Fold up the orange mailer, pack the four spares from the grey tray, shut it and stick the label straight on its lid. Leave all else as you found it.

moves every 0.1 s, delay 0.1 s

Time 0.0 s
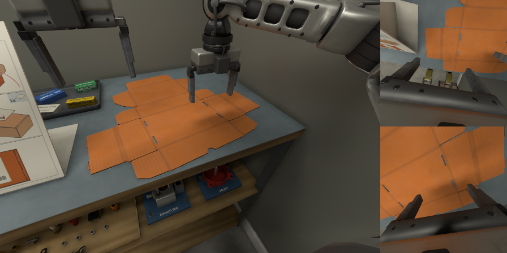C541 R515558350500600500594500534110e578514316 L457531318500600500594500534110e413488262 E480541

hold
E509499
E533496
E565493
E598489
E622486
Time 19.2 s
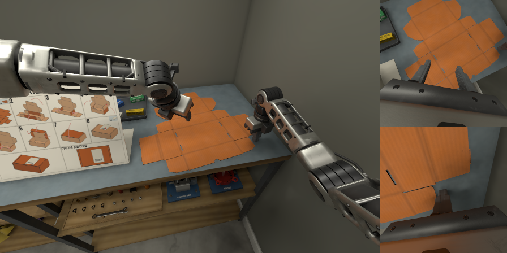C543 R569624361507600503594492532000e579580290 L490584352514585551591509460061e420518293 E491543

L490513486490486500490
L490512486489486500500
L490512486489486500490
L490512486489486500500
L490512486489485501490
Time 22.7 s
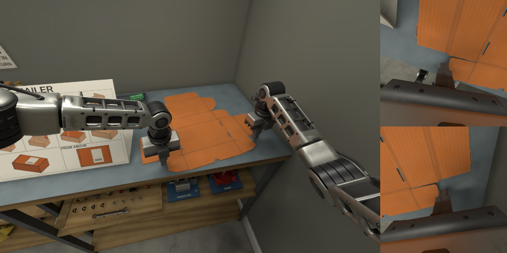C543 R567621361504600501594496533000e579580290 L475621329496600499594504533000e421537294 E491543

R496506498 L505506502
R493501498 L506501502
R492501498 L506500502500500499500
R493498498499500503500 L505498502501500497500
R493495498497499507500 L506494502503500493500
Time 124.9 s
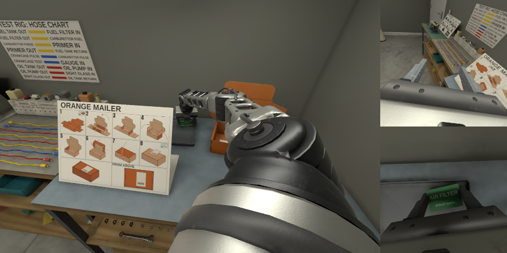C536 R494625433497591542600500509074e528554349 L391541277426534558561499579080e410573199 E438536

hold
R500499500500500500492
R500494500
R500487500
R500478500
R500474500
R500482500
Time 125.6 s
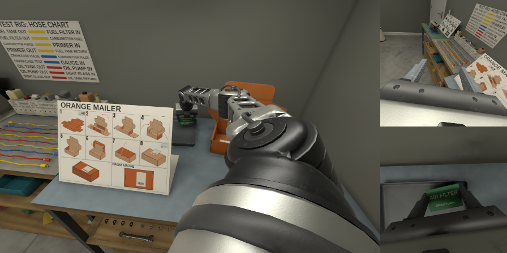C536 R494619433496591542600500509074e531552350 L391541277426534558561499579080e410573199 E438536

hold
hold
hold
R502482488
R504465474500501501500
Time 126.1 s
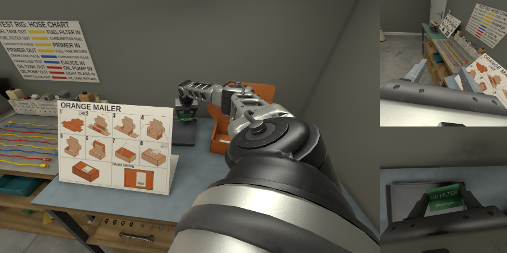C536 R494614433497591542600500509074e533550350 L391541277426534558561499579080e410573199 E438536

R508464463500506501500
R509473456499510500500
R515481454499512499500
R523485456499512500500
R534491463499512500500
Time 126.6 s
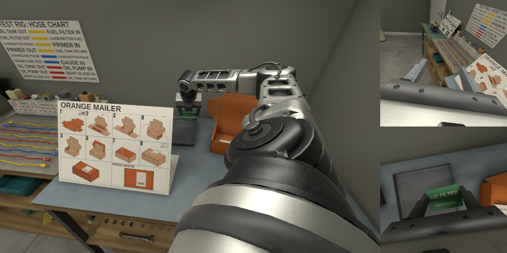C536 R500598411503590543600500494074e553536346 L391541277426534558561499579080e410573199 E438536

R544497472499512500500e531474480
R550503481499512500500
R553507488499512500500
R553508493499509500500
R552507496500505500500
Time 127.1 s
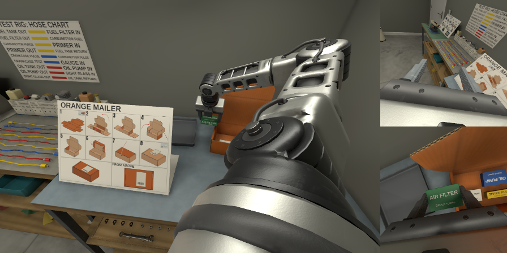C536 R525598399512591541596500472074e569522336 L391540277426534558561499579080e410573199 E438536

R549509501
R542510506
R524507505
R508502502
hold
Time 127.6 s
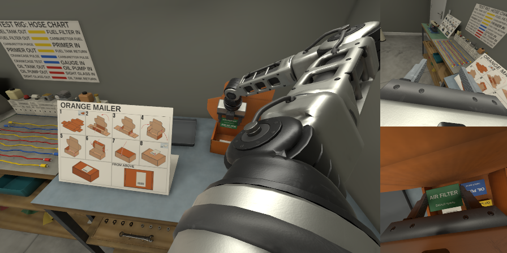C536 R545602400512591540595500470074e574515328 L391540277426534558561499579080e410573199 E438536

hold
R500517500
R500535501
R500540501
R500535500
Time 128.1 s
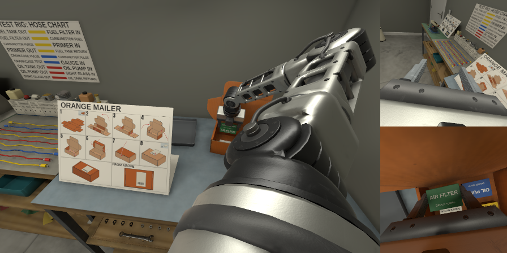C536 R546612401513591540595500470074e572518331 L391540277426534558561499579080e410573199 E438536

R500527499
R500519500
R500512500
R500507500500500500510
R500503500500500500507
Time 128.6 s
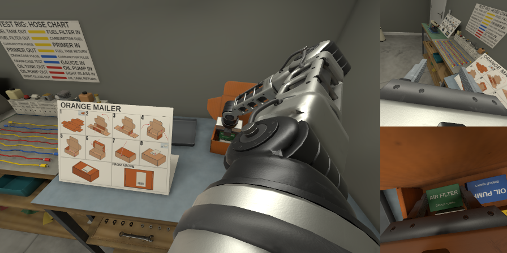C536 R546624401513591540595500470074e568523336 L391540277426534558561499579080e410573199 E438536

hold
hold
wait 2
R501480500 L487500481500497500487
R501461499 L475500463500494500474
R502454496e517483481 L470499455500493500500
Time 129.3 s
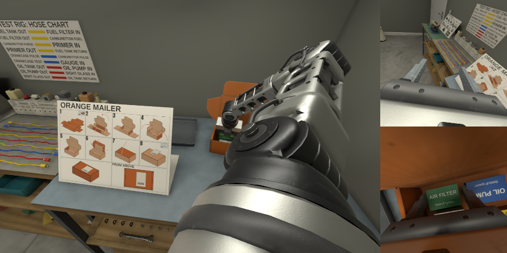C536 R546621401513591540595500470081e569522335 L389540273425534556560499580080e410573196 E438536

R504459493500500500484 L470499456499493500460
R509471482 L471499458499493500500e497499463
R513482470501500499470 L473500460500493500500e499498465
R516492462503500499500 L483500474500495500500
R517500460502500500491
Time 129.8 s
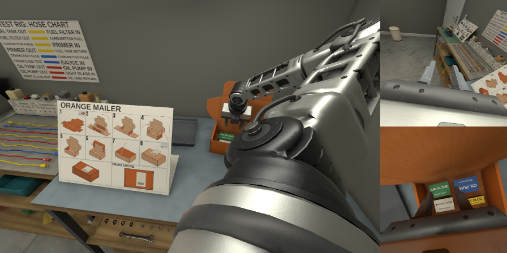C536 R550602393513590541595500470049e578511323 L373540250418534546549499587040e408574176 E438536

R517503460502500500500
R515503463
R509501477
R503501492 L500500500
hold
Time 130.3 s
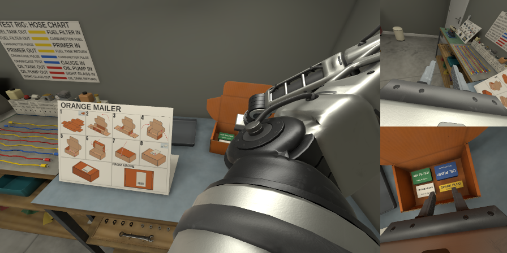C536 R557602374514588545595501470040e584504310 L372540248417534544547500588040e408574175 E438536

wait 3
L500500500
hold
L500500499
hold
hold
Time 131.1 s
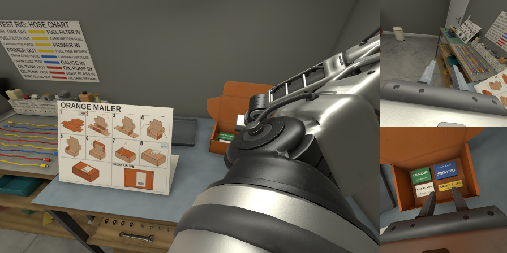C536 R558603373514589544595500470040e584504309 L372540248417534544547500588040e408574175 E438536

hold
R499500501
B500500499
L500500501
L501500502 B500500498
R498500500 B500500497
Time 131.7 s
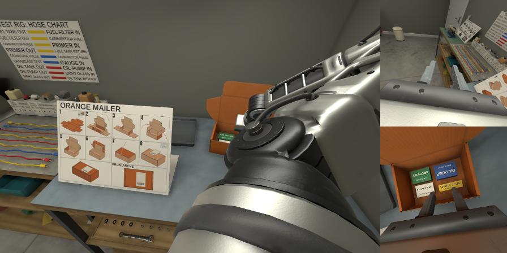C536 R557603374514589544595500470040e584504310 L372540248417534544547500588040e408574175 E438536

R498500501501499500500 L500500502 B500500496
R497500501 L500500502500501500500 B500500496
R496500501 B500500495
R495499501500499500500 L500500501 B500500494
R495500502 L500500502 B500500493
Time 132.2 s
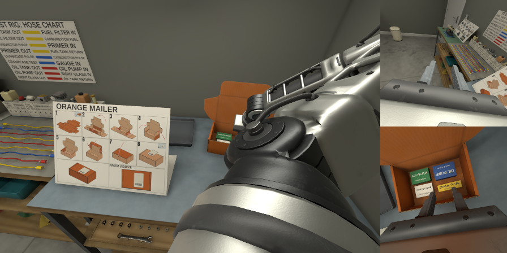C536 R556603374513588545596501471040e583505310 L372540249418534545548500588040e408574175 E438536

R495500502500499500500 B500500493
R493500503500499500500 L501500501 B500500492
R492500502500499500500 L501500501 B500500491
R492500502500498500500 L500500502500501501500 B500500491
R491500503 B500500490
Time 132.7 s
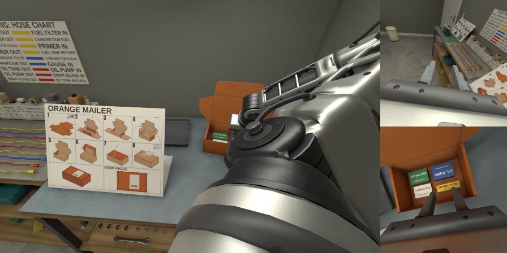C536 R552603375512588546596500473040e583505312 L372540249418534545548500588040e408574176 E438536

R490500503500498500500 L500500500 B500500489
R490500503500498500500 L501500501 B500500489
R489500503500498500500 L501500502 B500500489
R488500503500498500500 B500500488
R487500503500497500500 L500500502 B500500486
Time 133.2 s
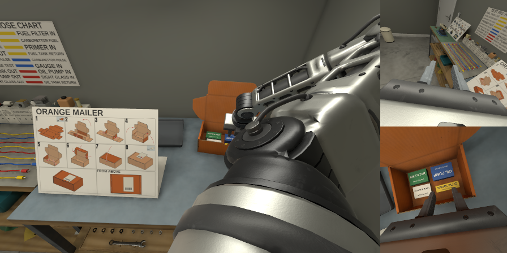C536 R546603377510588546597501477040e581507316 L372540250418534546549500587040e408574176 E438536

R488500503 L500500502500501500500 B500500486
R487500503500498500500 L500500502 B500500486
R484500503500497500500 B500500485
R484500503500497500500 L500500501 B500500484
R484500503500497500500 B500500484
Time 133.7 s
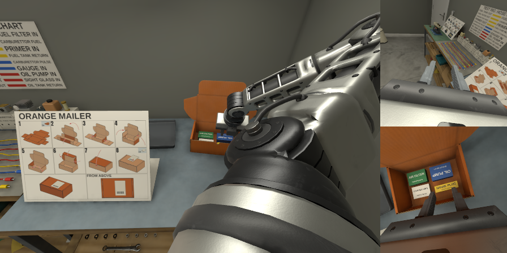C536 R538603378508588546598500482040e579509320 L372540251418534547550500587040e408574176 E438536

R484500503500497500500 L501500501 B500500483
R482500503500496500500 L501500501 B500500483
R482500503500496500500 L500500502 B500500482
R481500502500497500500 B500500482
R481500502500497500500 L500500501500501500500 B500500481
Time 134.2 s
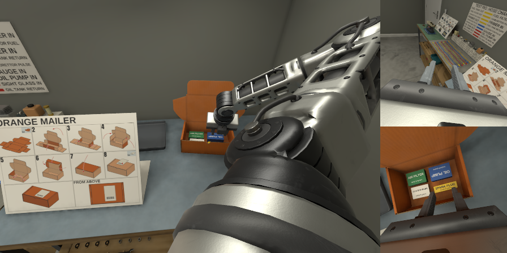C536 R529603380506588547599500488040e576512325 L372540252418534547550500587040e408574177 E438536

R480500502500496500500 L501500501 B500500481
R480500502500496500500 L501500501 B500500480
R479500502500496500500 B500500480
R479501502500496500500 L500500501 B500500480
R478500501500496500500 L500500501 B500500479
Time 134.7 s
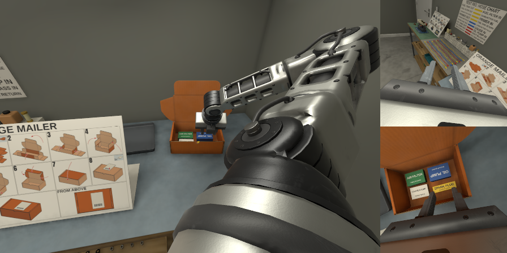C536 R517603381502588547600500495040e573516330 L373540252419534547550500586040e408574177 E438536

R477500501500496500500 L500500501 B500500478
R477500500500496500500 L500500501 B500500478
R477500500500496500500 L500500501 B500500478
R476500500500496500500 B500500478
R475500500500495500500 L500500501 B500500477
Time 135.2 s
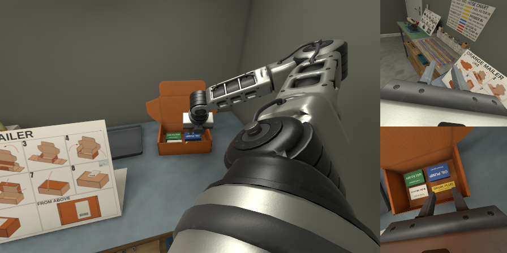C536 R505603381499588547600500503040e567522337 L373540253419534547550500586040e408574177 E438536

R475500499500495500500 B500500477
R476500498500496501500 L501500501500501500500 B500500477
R475500498500496501500 B500500477
R475500497500495500500 L500500500 B500500476
R474500497500495500500 B500500476
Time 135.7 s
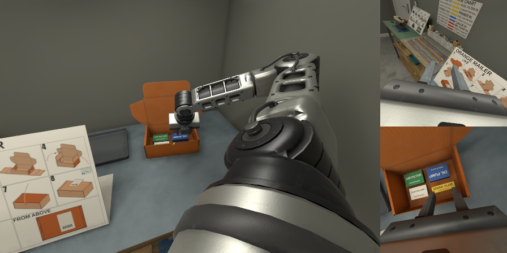C536 R491603380494588546599500512040e560529342 L373540253419534548551500586040e408574177 E438536

R474500497500495500500 L500500501 B500500476
R474500496500495500500 B500500476
R474500495501495500500 B500500475
R474500495501495500500 B500500475
R474500494500496500500 B500500475
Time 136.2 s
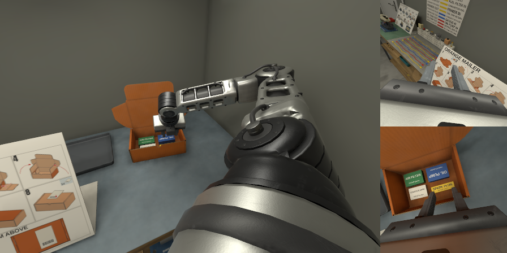C536 R477603378490588546598500521040e552537347 L373540253419534548551500586040e408574177 E438536

R474500494500495500500 B500500475
R474500493500495500500 B500500475
R474500493500495500500 B500500475
R473500492500495500500 B500500475
R473500492500495500500 B500500475
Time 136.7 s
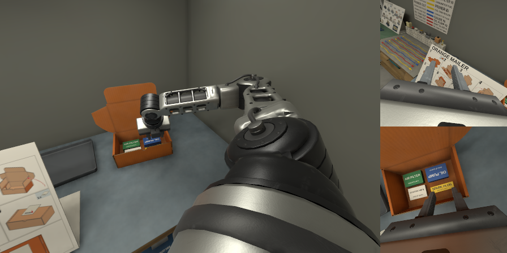C536 R462603375486588545595500530040e541544350 L373540253419534548551500586040e408574177 E438536

R474500491500495501500e480506503 B500500476
R475500491500495500500 B500500476
R475500490500495500500 B500500475
R475500490500495500500 B500500475
R475499489500495500500 B500500475
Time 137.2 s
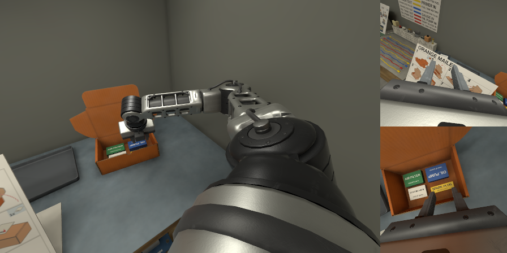C536 R448603369482588543592500539040e529549351 L373540253419534548551500586040e408574177 E438536

R475500489500495500500 B500500476
R476500489500495501500 B500500476
R476500488500495501500 B500500476
R476500487500495500500 B500500476
R477500487500496500500 B500500476
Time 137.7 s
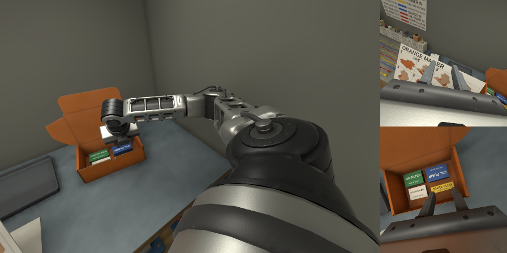C536 R434602363477588541588500548040e518553350 L373540253419534548551500586040e408574178 E438536

R478500487500496500500 B500500476
R478500487500495500500 B500500477
R478500487500495500500 L500500499 B500500477
R478500486500495500500 B500500477
R479500486500495500500 B500500478
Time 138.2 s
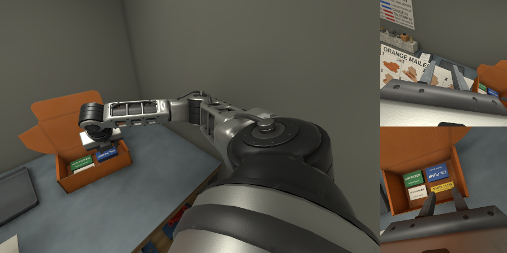C536 R421603356474588539583500556040e507555348 L373540253419534548551500586040e408574177 E438536

R480500485500495500500 L500500499 B500500478
R480500485500496500500 B500500478
R481500486500496501500 B500500479
R481500486500496501500 B500500479
R482500485500496500500 L500499499 B500500479
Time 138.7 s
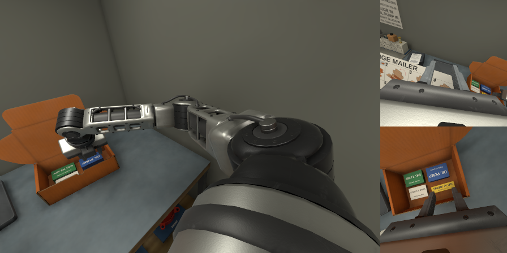C536 R410603348470588536578500562040e497557344 L373540253419534548551500586040e408574177 E438536

R482500485500495500500e484498493 L499500499500499500500 B500500480
R483500485500495500500e485496494 L499500499 B500500481
R483499485500496500500e485500492 L500500499 B500500481
R484500486500496500500e485500492 B500500481
R485500486500497500500e487500492 L500500499 B500500482
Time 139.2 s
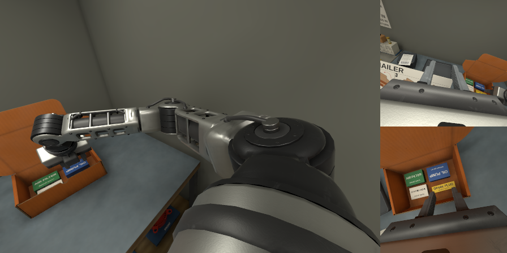C536 R401603339468588534573500569040e488557340 L373540252419534547550500587040e408574177 E438536

R486500486500497500500 L500500499 B500500482
R486500485500496500500 B500500483
R486500486500496500500 L500500499 B500500483
R487500486500496500500 L499500498 B500500484
R487500487500497501500 B500500485
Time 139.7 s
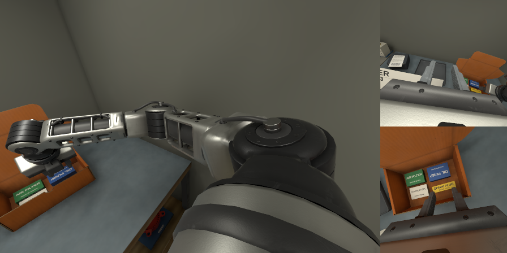C536 R393603331466589531568500574040e481557335 L373540252419534547550500587040e408574177 E438536

R488500487500497501500 L500500499500499500500 B500500485
R489500487500497500500 L500500499 B500500485
R490500487500497500500 L500500499 B500500486
R490499488500497500500 L500500498 B500500487
R490499488500497500500 L500500498 B500500488
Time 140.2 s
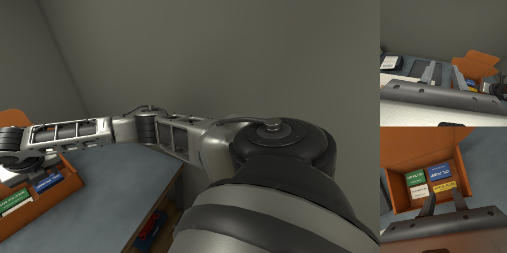C536 R386603324463588529563500578040e475558330 L372540251418534546549500587040e408574177 E438536

R491500488500497500500 B500500488
R491501489500498500500 L499500499 B500500489
R492500490500498500500 L499500498 B500500490
R493500491500497500500 B500500490
R493500491 L500500499500499500500 B500500491
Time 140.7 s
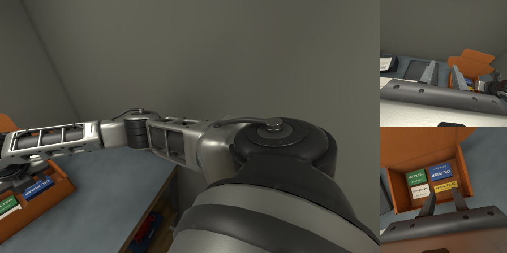C536 R382603318462588528559500581040e471557326 L372540250418534546549500587040e408574176 E438536

R494500491500498500500 L500500499 B500500492
R494500491 L500500498 B500500492
R495500493500499500500 B500500492
R495500493500498500500 L500500499 B500500494
R495500494 L500500499 B500500495
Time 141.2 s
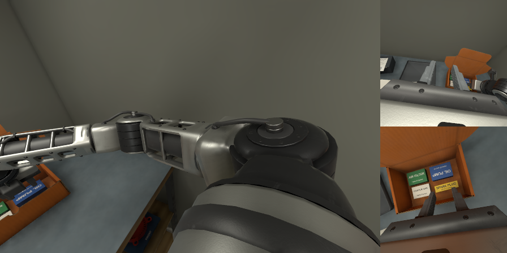C536 R378603314461588526557500582040e468557322 L372540249418534546549500587040e408574176 E438536

R496500494500499500500 L499500498 B500500495
R497500495e497496498 L499500498 B500500495
R497500496500499500500 L500500499500499500500 B500500496
R497499496 L500500499
R498500496500499500500 L500500498 B500500498
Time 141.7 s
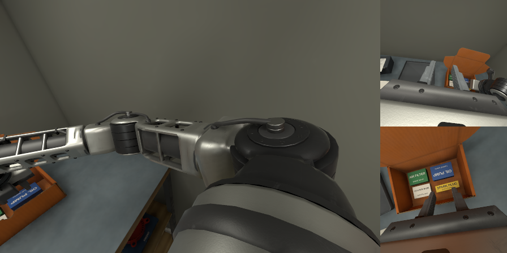C536 R376603311461589525555500584040e466556320 L372540249417534545548500588040e408574175 E438536

R498500497
R498500498500499500500 L500500499
R499500498 L500500499
R499500498 L499500498
hold
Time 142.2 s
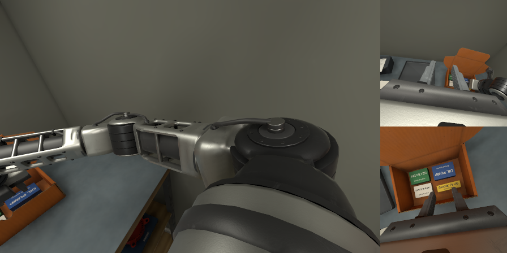C536 R375603309461589525554500584040e465556319 L372540248417534545548500588040e408574175 E438536

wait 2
R500500500 E504500
E523502
E553505
E586508
E615511
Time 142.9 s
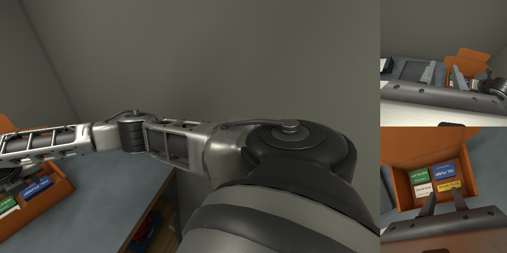C536 R383602320463589528561500579040e473556322 L374540259422534552555500583040e404574183 E443536

E634512
E640513
E634512
E614511
E585508
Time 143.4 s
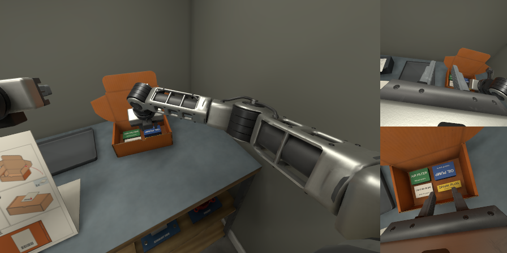C540 R468601373490589545598500522040e539554317 L423538332473534590596500529040e397573255 E483540

hold
hold
hold
hold
hold
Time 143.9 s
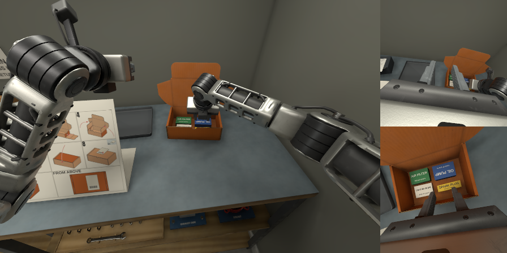C542 R512600376503589546600500493040e563554302 L456538350500534594600500500040e409572283 E500541

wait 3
Re497510497
Re493519494
Re491521493
Re489520493
Re488519492
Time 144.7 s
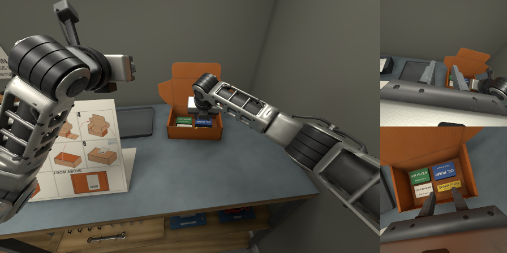C542 R512600376503589546600500493040e561560300 L456538350500534594600500500040e409572283 E500541

Re486518492
R500500500e485517492
Re484515492
Re483513491
hold
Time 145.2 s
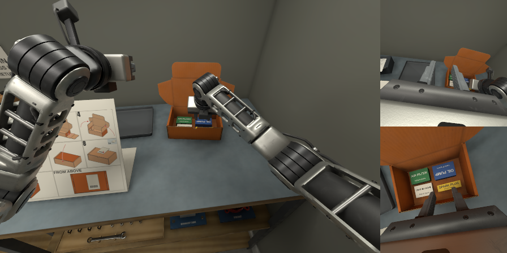C542 R512600376503589546600500493040e553569296 L456538350500534594600500500040e409572284 E500541

hold
hold
R517500505
R533500509500499500500
R539500510
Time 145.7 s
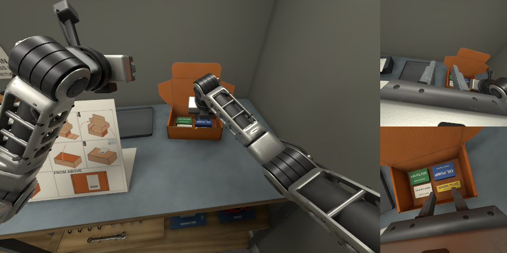C542 R515601377503589546600500493040e552572294 L456538350500534594600500500040e410572283 E500541

R536502510501499500500
R528512508501499500500
R519523506500499500494
R510527503
R503527501501499500490
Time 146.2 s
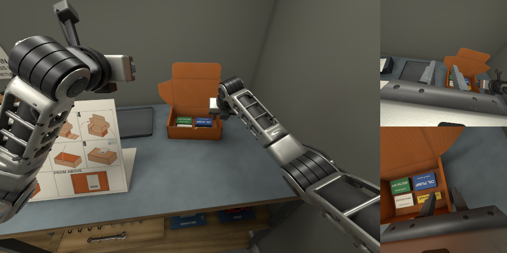C542 R532606382502588547600500495040e562573293 L456538350500534594600500500040e409572283 E500541

R501523500
R500517500500500499500
R499509500
hold
R500500499
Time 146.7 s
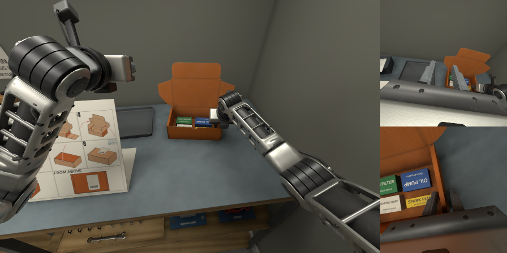C542 R533617382503588547600499495030e561576291 L456538350500534594600500500040e409572283 E500541

R500500499500500500470
hold
hold
hold
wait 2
R500500498
